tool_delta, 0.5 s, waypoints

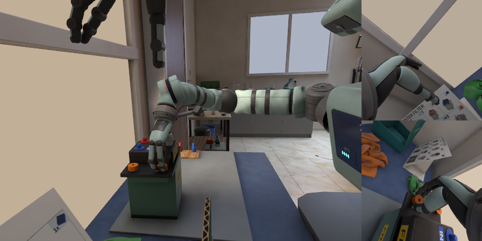R -55 228 516, 0 100 0, -40 0 -91, 22, tips 12 19 104, 21 52 106, 5 55 106. L -71 -32 275, -34 94 5, 93 34 -14, 81, tips 13 10 103, 18 -89 104, 3 -90 105. Base. Camera 413, -1 22 98, 100 4 0

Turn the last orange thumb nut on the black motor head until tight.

R500499500500500509481t501518496i498491496m500491496 L499500500 B500500500
